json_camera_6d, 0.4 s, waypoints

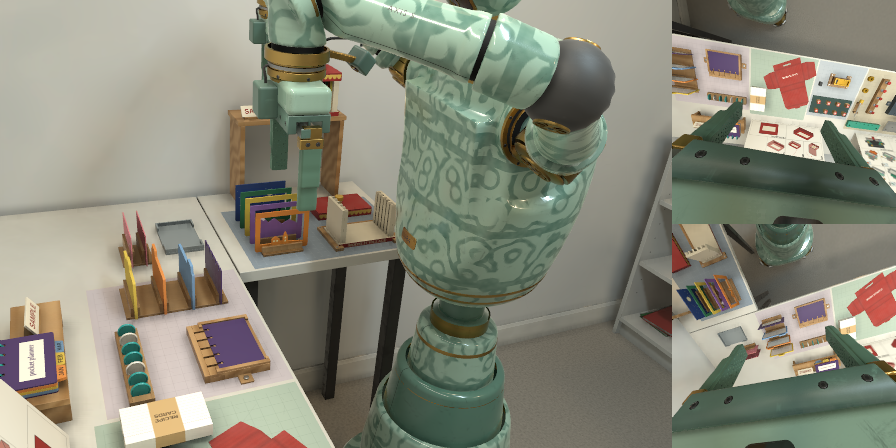R -104 -235 1110, -7 89 45, 32 44 -84, 110. L -52 -53 751, -7 89 45, 33 44 -84, 110. Base. Camera 1546, 8 -89 -44
{"right": {"position": [-0.104, -0.235, 1.110], "rotation": [0.943, -0.085, 0.322, 0.325, 0.444, -0.835], "gripper": 0.110}, "left": {"position": [-0.052, -0.053, 0.751], "rotation": [0.943, -0.086, 0.322, 0.326, 0.443, -0.835], "gripper": 0.110}, "base": [0.000, 0.000, 0.000]}

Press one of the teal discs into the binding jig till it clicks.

{"right": {"position": [-0.103, -0.235, 1.110], "rotation": [0.943, -0.084, 0.322, 0.325, 0.444, -0.835], "gripper": 0.110}, "left": {"position": [-0.050, -0.054, 0.751], "rotation": [0.943, -0.085, 0.322, 0.326, 0.443, -0.835], "gripper": 0.110}, "base": [0.036, 0.002, 0.002]}
